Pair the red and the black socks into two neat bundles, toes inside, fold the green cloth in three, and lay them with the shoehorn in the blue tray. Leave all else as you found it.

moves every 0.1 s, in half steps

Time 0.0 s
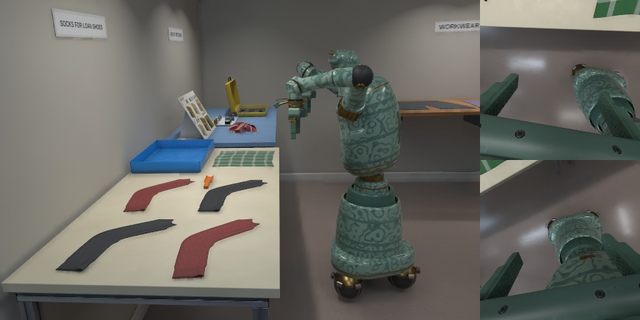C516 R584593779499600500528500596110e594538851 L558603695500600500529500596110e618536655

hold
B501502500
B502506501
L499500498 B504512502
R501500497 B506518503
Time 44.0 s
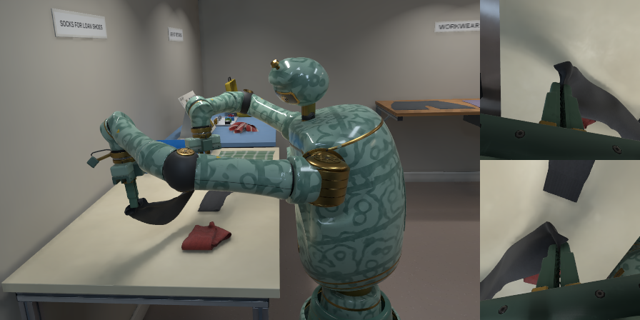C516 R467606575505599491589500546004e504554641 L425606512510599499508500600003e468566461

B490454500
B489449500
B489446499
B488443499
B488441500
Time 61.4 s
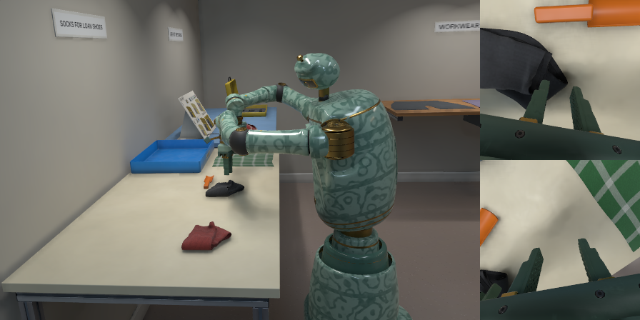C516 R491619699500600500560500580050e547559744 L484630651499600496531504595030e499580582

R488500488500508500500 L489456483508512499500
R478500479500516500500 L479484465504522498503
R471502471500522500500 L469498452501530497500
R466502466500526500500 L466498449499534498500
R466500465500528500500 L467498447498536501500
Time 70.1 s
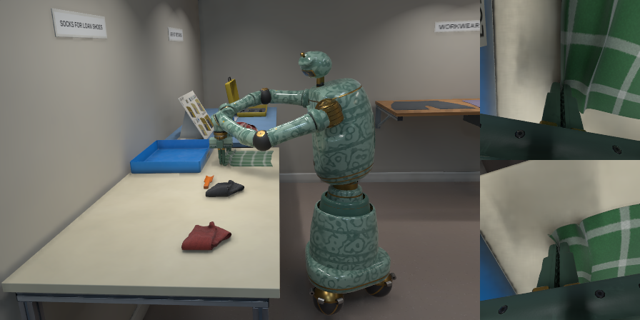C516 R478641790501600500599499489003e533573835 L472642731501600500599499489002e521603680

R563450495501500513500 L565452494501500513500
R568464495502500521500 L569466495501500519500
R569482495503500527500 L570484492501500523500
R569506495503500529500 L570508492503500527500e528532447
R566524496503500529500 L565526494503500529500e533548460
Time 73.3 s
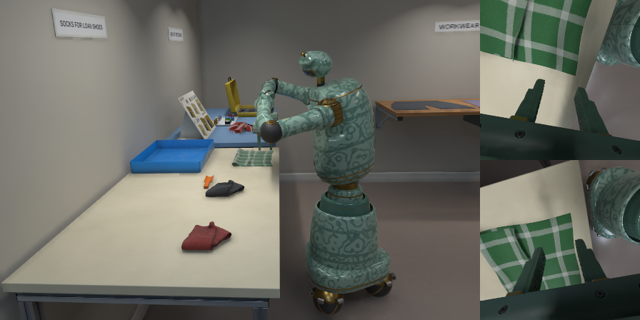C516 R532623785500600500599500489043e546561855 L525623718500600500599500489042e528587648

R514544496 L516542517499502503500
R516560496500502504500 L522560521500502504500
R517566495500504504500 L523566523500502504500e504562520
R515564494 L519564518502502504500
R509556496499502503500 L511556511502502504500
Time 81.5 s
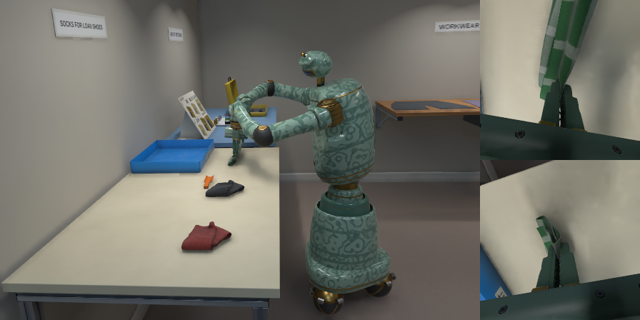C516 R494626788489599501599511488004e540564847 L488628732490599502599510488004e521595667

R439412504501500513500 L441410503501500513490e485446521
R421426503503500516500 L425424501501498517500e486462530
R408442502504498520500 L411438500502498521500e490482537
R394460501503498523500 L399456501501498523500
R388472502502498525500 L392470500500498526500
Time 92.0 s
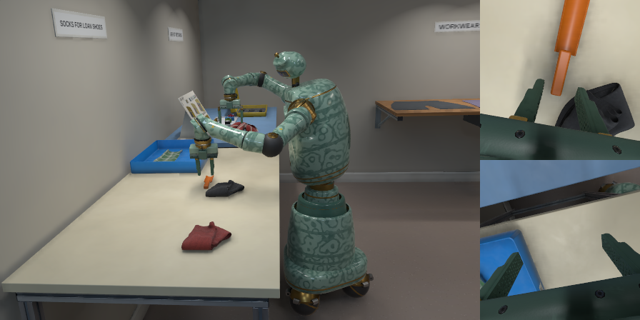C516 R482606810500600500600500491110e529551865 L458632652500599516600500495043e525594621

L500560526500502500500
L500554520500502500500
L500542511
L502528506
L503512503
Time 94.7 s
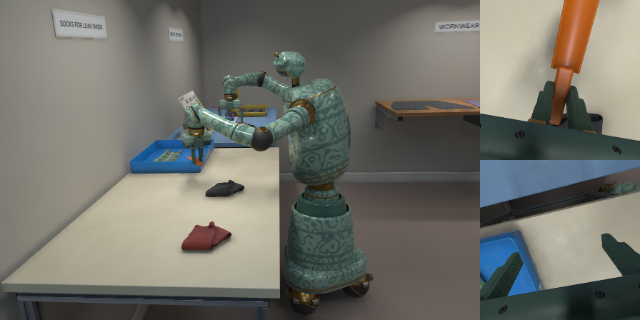C516 R482606810500600500600500491110e529551865 L449620660495599514593500537019e515589627

L475492523501462502500
L475492523500462500500
L473494522498464501500
L473494522498464501500
L475494523501464502500
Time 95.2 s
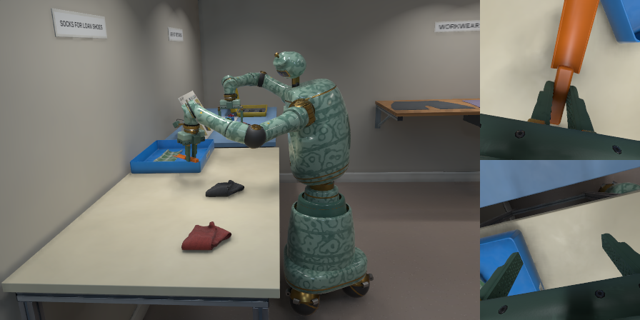C516 R482606810500600500600500491110e529551865 L442618666490599511574500567019e509587632

L474492522501462502500
L474492522501462502500
L475492523500464500500
L475494523500464500500
L474494522499464503500
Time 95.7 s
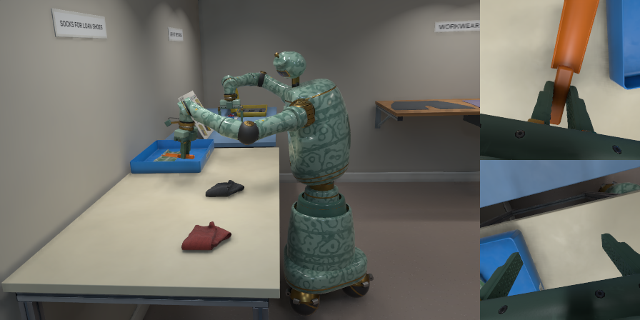C516 R482606810500600500600500491110e529551865 L435617673487599507547499589019e503584638

L476492521499464503500
L476492521498464501500
L478494520500468500500
L481494517501474502500
L488494512501480502500
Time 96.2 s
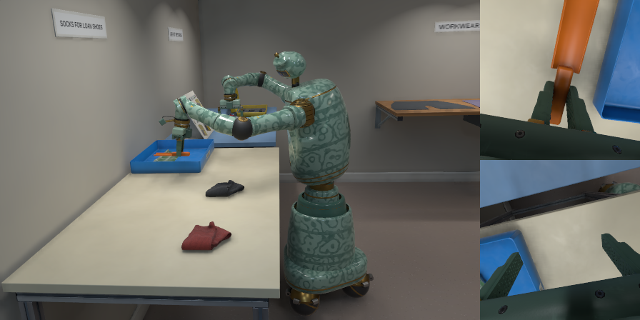C516 R482606810500600500600500491110e529551865 L428615679485599502516500599019e498582645

L494496507501488502500
hold
hold
hold
L503500527
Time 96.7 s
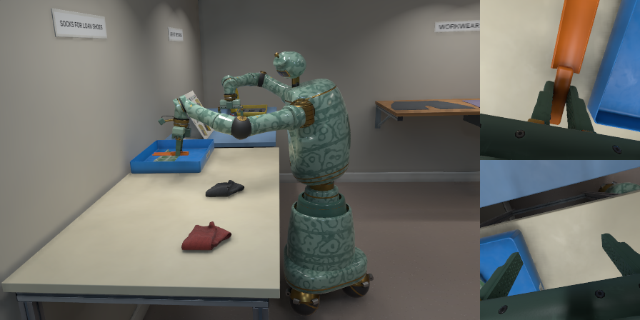C516 R482606810500600500600500491110e529551865 L427615680484599502508500600019e497581646

L507500558
L509500583
L510502596
L510502602
L510500606500500500500
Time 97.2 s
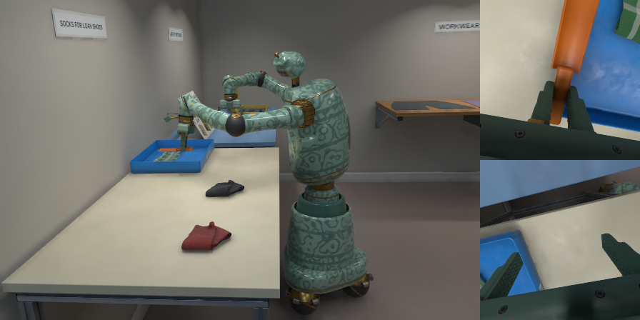C516 R482606810500600500600500491110e529551865 L429616705484599501509500600019e492580656

L511500608e474500567
L511502608
L510502606
L510500606
L511502608
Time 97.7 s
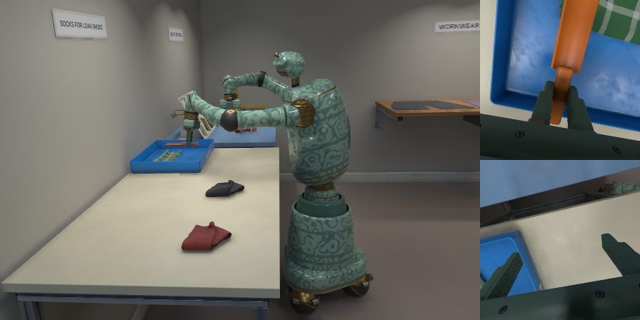C516 R482606810500600500600500491110e529551865 L433617734485599501508500600019e487579676

L509504609
L509512605
L511524597
L506554571
L503580542
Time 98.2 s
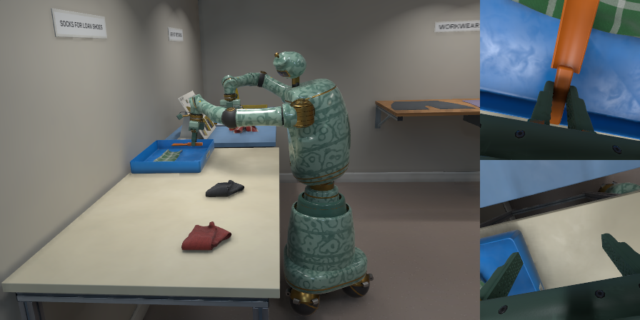C516 R482606810500600500600500491110e529551865 L435623757486599501508500600019e487580699

L501586519
L502576504499502503500
L501558497
L501540497501500502517
L501520497
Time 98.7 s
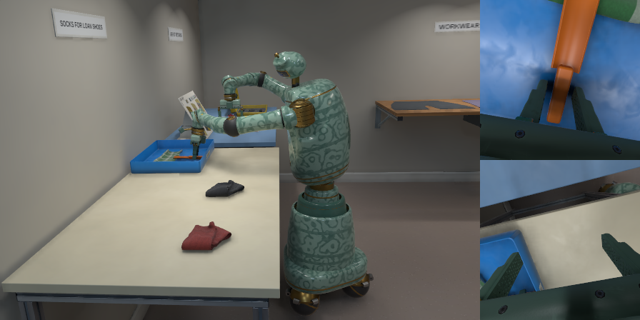C516 R482606810500600500600500491110e529551865 L436642760485599501509500600035e488590701

hold
hold
R501498497 L502496499
R502500484 L502472499
R503502471497502499500 L500444500
R503502460496502500500 L502418499
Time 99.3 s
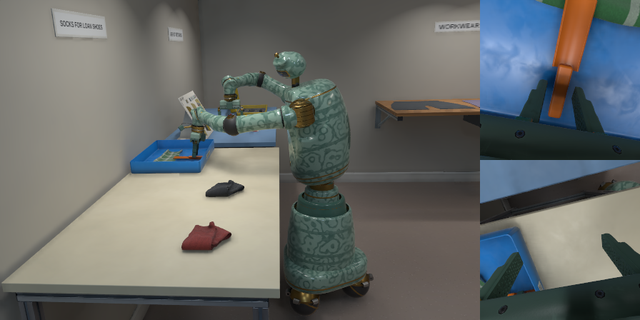C516 R482606808500600500600500491110e527551863 L435638759484599501509500600036e488588701

R502502454496504502500 L504408494500502500504
R502502447496504502500 L508410468499508498500
R503502440496504500500 L514426440500516496505
R503504436496504500500 L519456416500524494500
R503504434496504502500 L523482399500528494504
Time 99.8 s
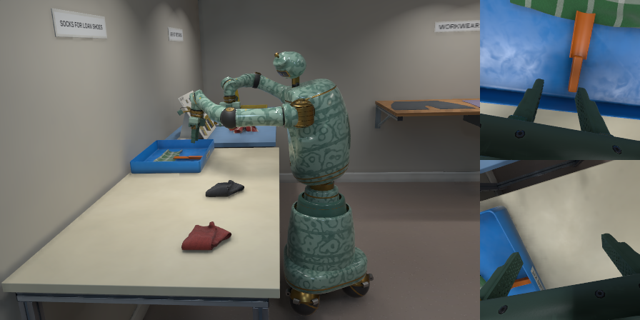C516 R482607792500600496599500487110e520552856 L438616748486599503520500598045e486579688

R501504435494506502500 L525498394498530494500
R501502436494506500500 L526500391498532494505
R503504436494504500500 L527500393498532494500
R503504436496504500500 L527500393497532493505
R503504436496504502500 L527502393497530493500e532514417
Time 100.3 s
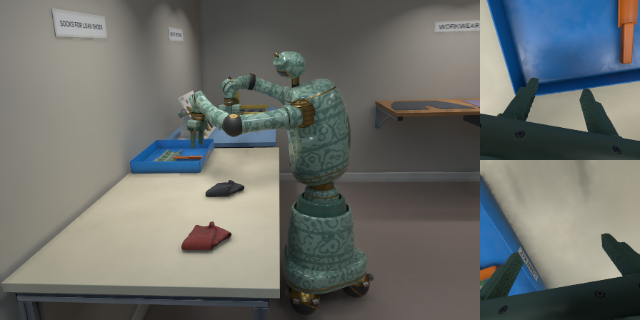C516 R482609777499600492599500483110e511553845 L443616722489599505545500589059e490582661

R501504436494504502500 L524502392498530494505e536516422
R501502436494504502500 L524500392498530494500e540512425
R501502436494506500500 L526500391498532494505e544508429
R503504436494506500500 L526500391498532494500e546506435
R503504436494504502500 L527500393496530495505e548504439
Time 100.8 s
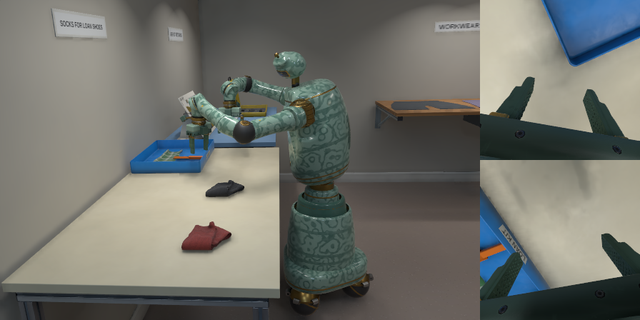C516 R482610757497599487597500478110e505555833 L449616691495600505570500571069e502585640

R503504436496504502500 L526500391496530495500e549504442
R501504436496504502500 L524500392496530495505e550504449
R501502436494504502500 L524500392497530497500
R501504436494504502500 L526500391497532497504
R501504436494506502500 L525498394495530498500
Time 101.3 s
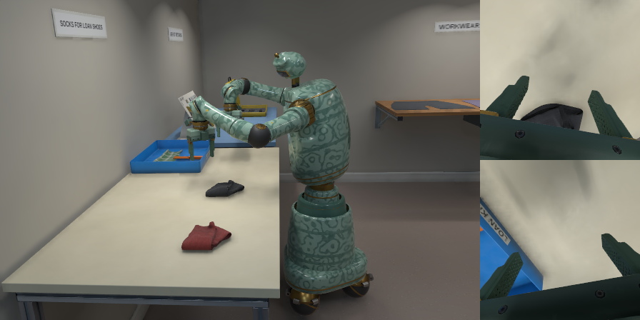C516 R482611740496599484597500474110e501557819 L455616661498600503588500548083e515586626

R501504436494506502500 L525498394495530498505
R501502436494504500500 L524498392495530498500
R503502436494504502500 L524498392497530497505
R501504436494504502500 L522498393495530498500
R501504436494504502500 L524498392496530500505
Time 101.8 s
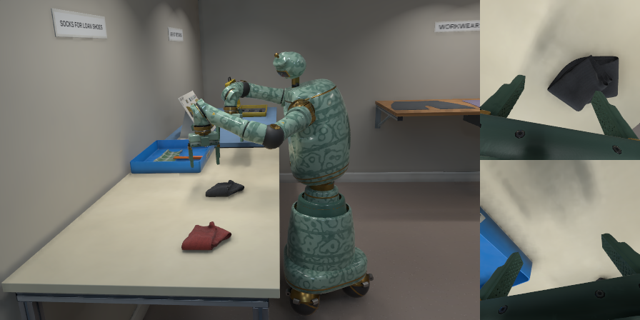C516 R482613722494598480595500470110e499559804 L460616632500600500598500521093e527585618

R501504436494506502500 L525498394496530500500
R501502436 L523498395496532500505
R503502440496504502500 L522496393494532500500
R502502443494504502500 L522496393494530500504
R501502450494504502500 L523496399494528500500
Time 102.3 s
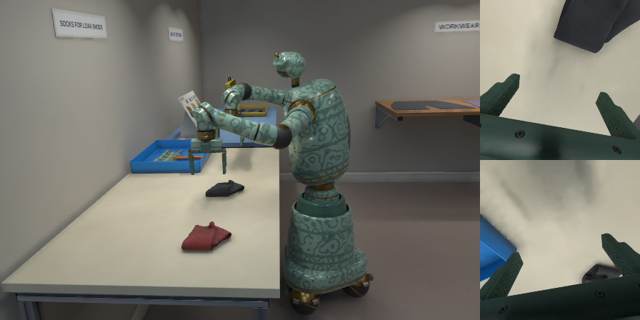C516 R481614706492597477594500466110e501561789 L466615603500600496600500492107e534585615

R501502456496504502500 L519498407494526500503
R502502462496504502500 L516498419496524502500
R502502469 L513498438496518502500
R501500482 L507498465496510500500
hold
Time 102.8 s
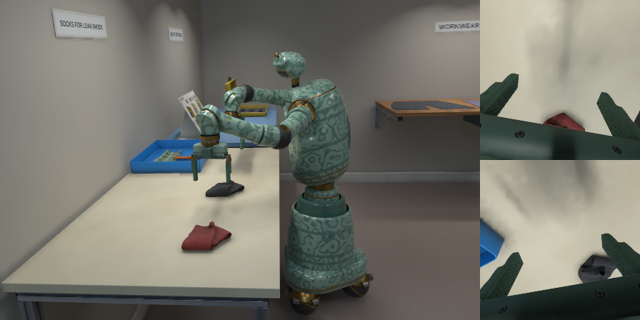C516 R482614697490596475593500463110e503563781 L470615584498600494597500474110e532585616

L497498503498500501500
L499498503
hold
B500504500
B500512500
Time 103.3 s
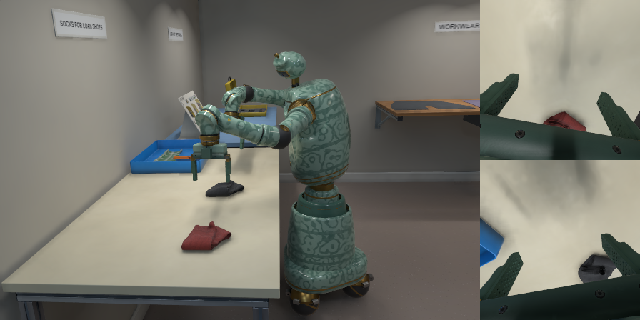C516 R481614696490596475593500463110e503563780 L469615584498600493596500474110e532585615

B500520500
B501527500
B501533500
B500539500
B500545500
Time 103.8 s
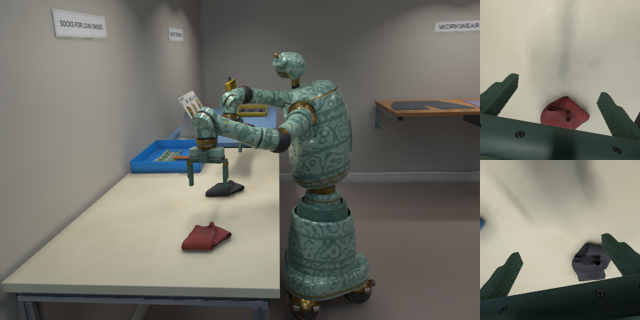C516 R480614683490596475593500463110e501563765 L467615571498600493597500474110e531585600

B501548500
B501549500
B501550500
B500550500
B500547500
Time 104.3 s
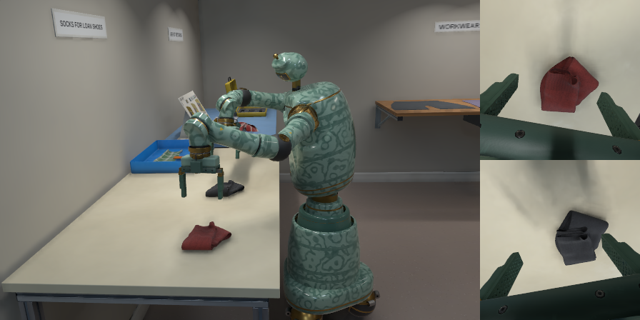C516 R477614654490596475593500463110e499563738 L465615542498600493597500474110e528585573

B501543500
B501538500
B500532501
B500525501
B500517500
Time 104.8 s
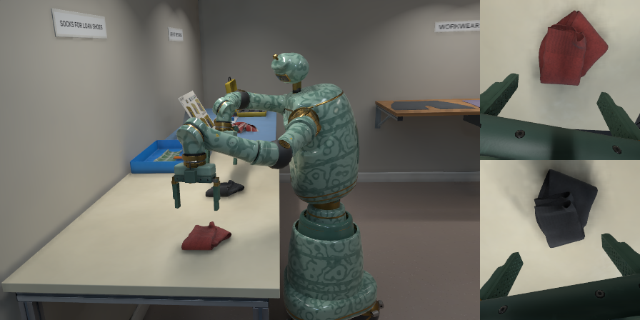C516 R475614634490596475593500463110e496563719 L463616522498600494597500474110e526585554

B500509500
hold
hold
hold
hold
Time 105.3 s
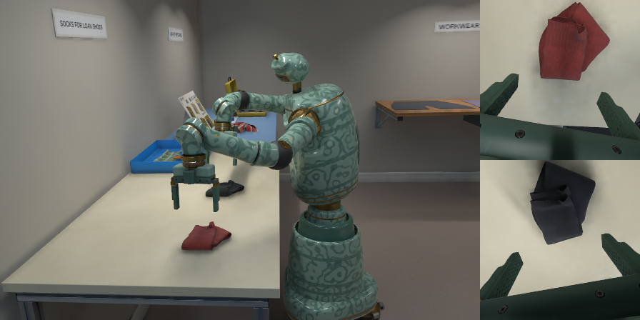C516 R475614633490596475593500463110e496563717 L463615520498600493597500474110e526585552

R505526502 L506524508
R509554505 L511550517
R508576503 L512572519
R506586500 L511584517
R501584493 L508584510
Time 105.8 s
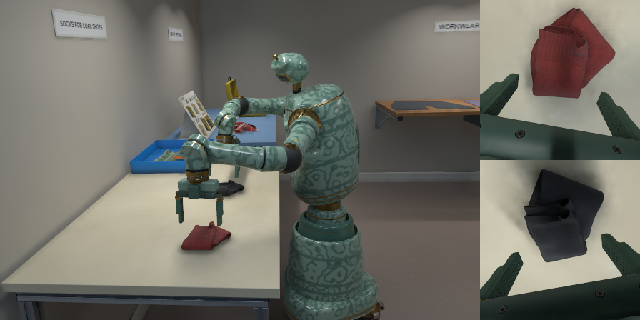C516 R476630633490596475593500463110e495571718 L465630524499600493597500474110e534587549

R499572487 L505574502
R496554486 L502558499
R498538490 L502540499498502501500
R500520496 L502518499
L502504499
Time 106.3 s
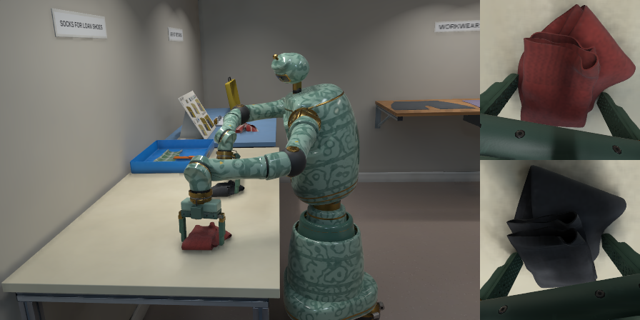C516 R475643630490596475593500463110e496579714 L466643524498600493596500474110e536590549

R500504500500500500490 L500506500500500500460
R500504500500500500490 L500504500502500499460
R500504500500500500490 L502504499501500497460
R500504500500500500490 L500504500499500498490
R500504500500500500490 L500504500499500498490
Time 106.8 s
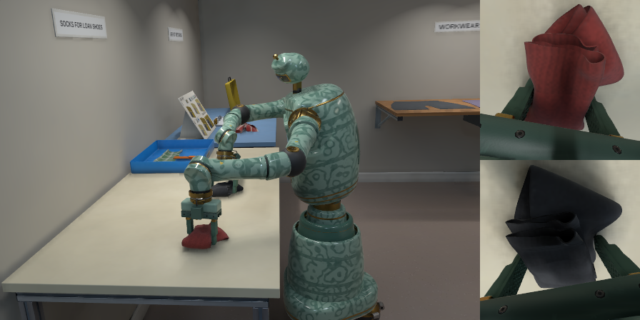C516 R475643630490596475593500463091e496579714 L465644524498600494596501474061e536590549

R498504501500500500490 L502504499499500498490
R498504501500500500490 L502504499500500500490
R498504501500500500490 L502504499500500500490
R500504500500500500490 L502504499499500498490
R500504500500500500490 L500504500499500498490
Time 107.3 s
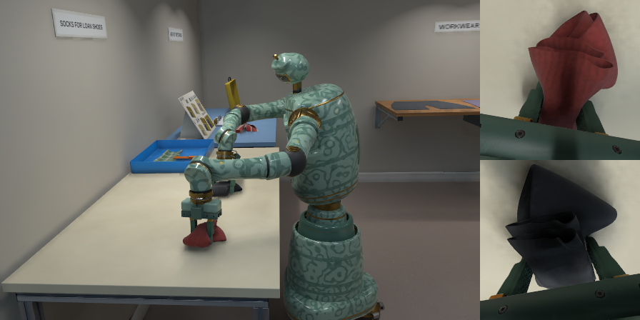C516 R475643630490596474593500464069e496579714 L465644524498600493596501474037e536590549

R500504500500500500490 L500504500499500498490
R500504500502500499490 L502504499499500498490
R500504500502500499490 L502504499500500500490
R500504500501500502490 L502504499500500500490
R499504503501500502490 L502504499499500498490
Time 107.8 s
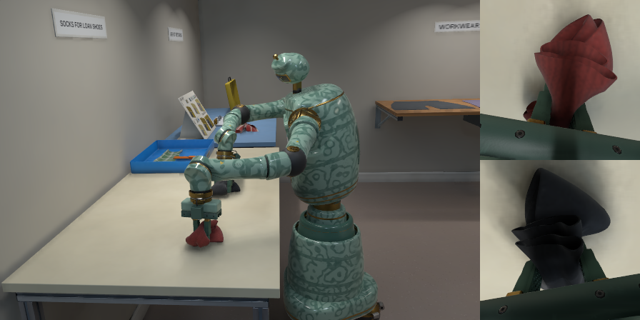C516 R475643630490596474593500464042e496579714 L465644524497600493596501474019e536590549

R499504503500500500490 L502504499499500498490
R498504501500502500490 L502504499499500498491
R498504501500502500490 L502504499500500500492
R500504500500500500490 L500504500500500500492
R500504500502500499490
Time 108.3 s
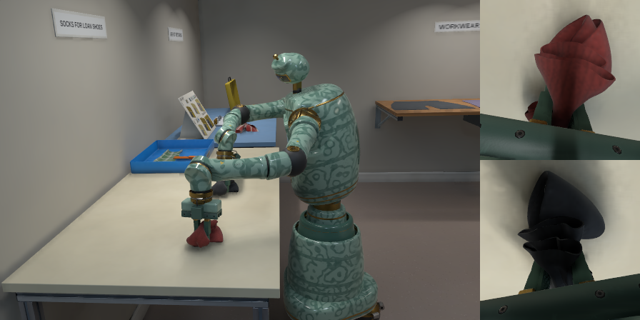C516 R475643630490596474593500463024e496579714 L466644524497600493597501474016e536590549

R498504501503500501490
R498504501501500502490
R498504501500500500491
R501504502500500500491
R500494504500500500491 L500490504502500499500
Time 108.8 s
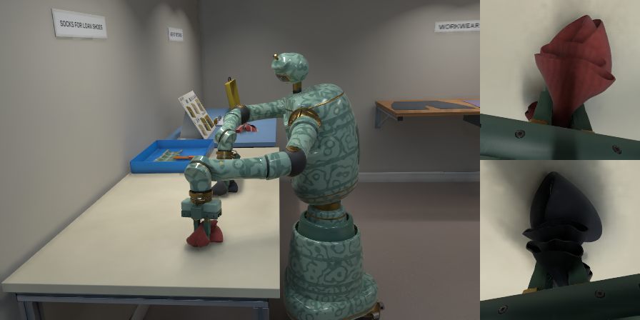C516 R475643630490596474593500464017e496579714 L465644524497600493597501474016e536590549

R497474508502500499492 L498466510
R497450512502498499500 L496436517503498501500
R497432519503496501500 L496412526504498500500
R496422526503496501500 L494406537507498501500
R492422532502496499500 L489412552507496501500
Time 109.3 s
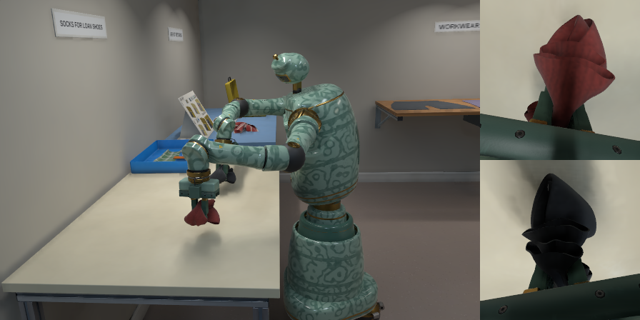C516 R474631633490596475594501465016e495570718 L464629528497600495597502475016e535586549

R489426541502496499500 L487422568507496501500
R486432554502496499500 L483438583507498501500
R482444566504494498500 L479456595507498501500
R480460576 L477474605507498501500
R478476581502496499500 L478488607507498501500
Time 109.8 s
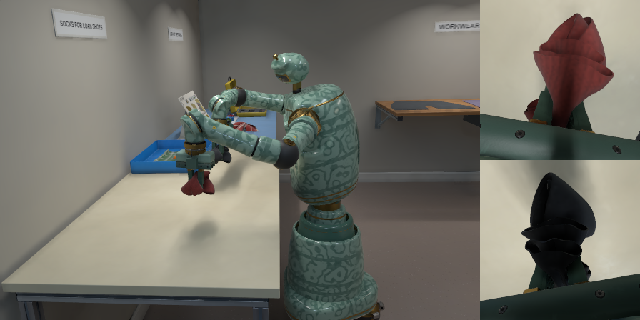C516 R470613649492597477595500470016e493560732 L460612552495600501597505478016e530584550

R476488586504496498500 L479496609507498501500
R474496587504494498500 L477498610505496502500
R476498586 L477498610505496502500
R476500586502496499500 L477498610507498501500
R476500586504496498500 L479498609507498501500e455498523
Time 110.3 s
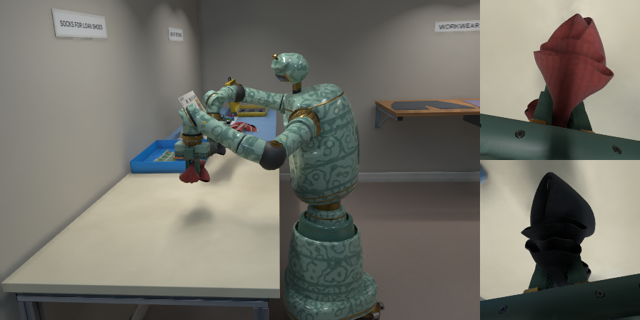C516 R464611673494597478596500473016e493558752 L454611581494600505598507481016e520586555

R476502586504496498500 L480500606505498502500e453502528
R476502586502496499500e512508564 L480498606506498504500e451506534
R476500586502496499500 L478498607506498504500
R477502585503496501500 L477498605505496502500
R476502586503494501500 L478498607505496502500
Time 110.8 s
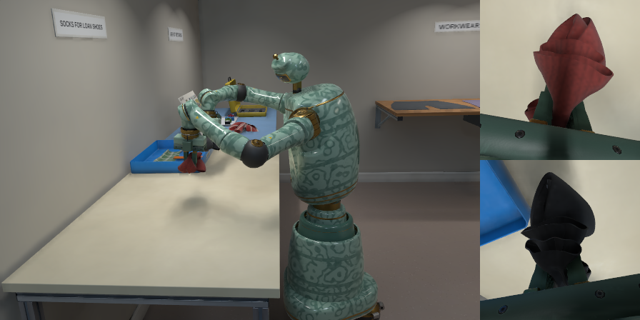C516 R457612696495598479597500477016e497559770 L448611610492599510598510483016e506587565

R476500586 L478496607506498504500
R476500586504496498500 L480498606506498504500
R475500584504496498500 L479498604506496504500
R475500584503496501500 L477498605e451510568
R476500586503496501500 L477498605504498505500
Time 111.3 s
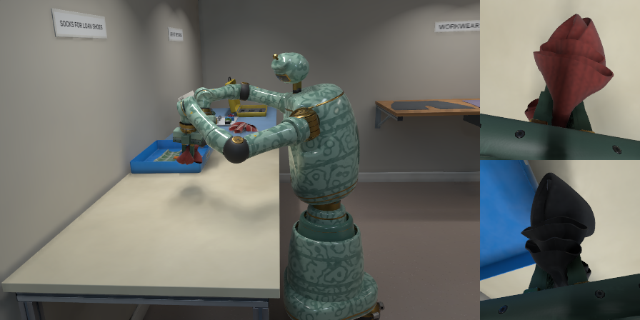C516 R451612717496598481598500480016e503560782 L443611636490599513598512486016e492587582

R476500586502494499500 L478498607506496504500
R477500584502494499500 L479496604506496504500
R477500585504496500500 L479496604504496505500
R476500586504496500500 L479498604504496505500e472506588
R476500586503496501500 L477498605507498506500
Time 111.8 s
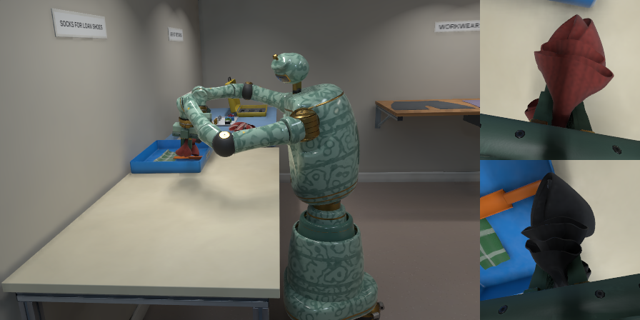C516 R444613743497598483599500484016e508560790 L437610668488598517598514490016e482587604

R475500584503496501500 L477498605507498506500
R476500586503496501500 L477496605507496506500
R476500586503494501500 L477496605
R475500584504494500500 L477496605504496505500
R475500584 L476496603505496507500
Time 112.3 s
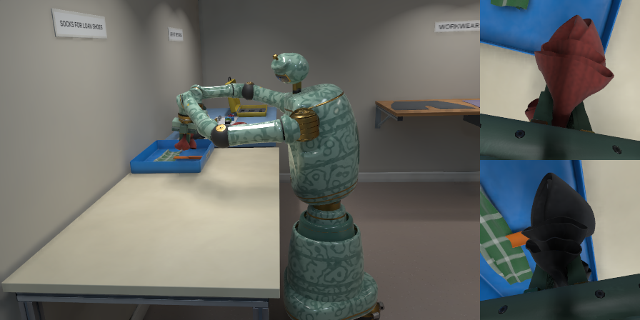C516 R438613767498599484599500488016e509561792 L432610697486597521598516493016e480585631

R476500582503496501500 L475496601507496506500
R480500576503496501500 L476496597507496506500
R481500564503496501500 L479494585505496507500
R485500552503496501500 L482492571505496507500
R489500535 L485494547
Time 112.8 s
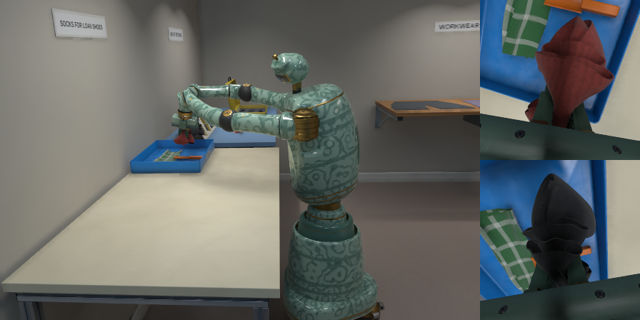C516 R432613786498599485600500491016e505562787 L427610721483595525598518496016e488574659

R496498517502498499500 L491496521
hold
R501498497
hold
hold
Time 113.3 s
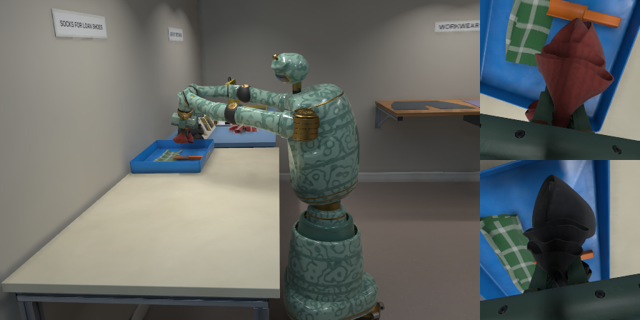C516 R432614788499599486600500491016e504563785 L426610724482595525598520496016e492570665

hold
R501498497 L501498497501498502500
hold
hold
L502498499500500500500
hold
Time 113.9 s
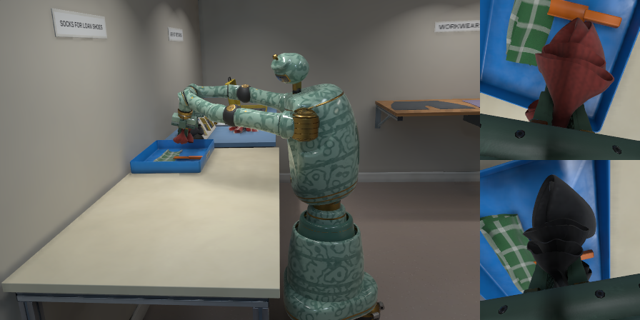C516 R432614788499599486600500491016e504563785 L426610724481595525598520497016e490571663

hold
hold
hold
R504522498 L500524500
R504550498 L500550500
R502574499500498500500 L500574500
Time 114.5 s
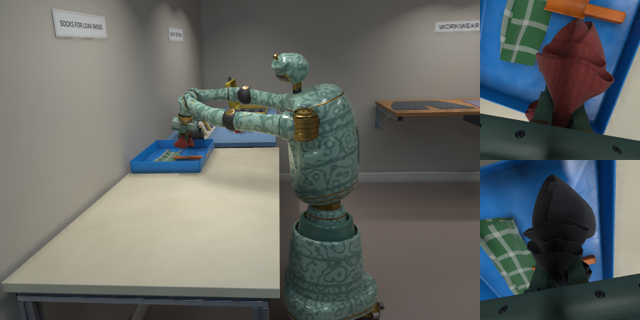C516 R432621788499599486600500491016e504566787 L426617724481595525598520497016e489575662

R502582499 L500582500
R502578499 L502580499
R502568499 L502570499
R502552499 L502554499
R502538499501500502504 L502538499500500500504
